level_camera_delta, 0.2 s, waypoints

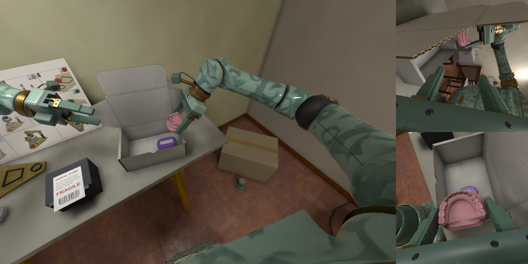R -77 375 368, -60 77 -21, -32 1 95, 75. L -310 300 317, 93 36 3, 35 -89 -29, 59. Base. Camera 519, 0 76 65, 100 0 0

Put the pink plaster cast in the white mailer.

R453501489500499501490 L499492508484492495500 B500499500
